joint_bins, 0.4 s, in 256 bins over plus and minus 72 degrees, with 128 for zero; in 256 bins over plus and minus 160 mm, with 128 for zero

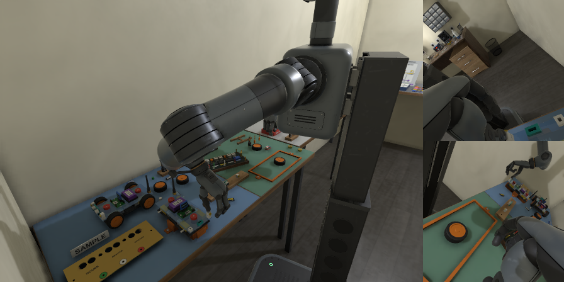R joints -41 54 19 127 93 -79 -80, 267 -369 121, 0 1 -100, 12 99 1, 31, tips 17 14 109, 27 79 110, 6 44 75, -13 40 67. L joints 39 78 -76 109 -88 85 34, 274 281 93, 1 0 -100, 100 -7 1, 23, tips 17 -27 124, 25 -67 125, 6 -66 124, -13 -41 66. Torso joints 788. Base. Camera -37 802 632, 46 -78 -42, -87 -49 -4

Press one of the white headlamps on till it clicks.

128 128 128 128 128 128 129 83 128 128 128 128 128 128 128 128 128 128 128 128 127 127 127 126 127 127 127 61 128 128 128 128 128 128 128 128 128 128 128 128 128 128 128 128
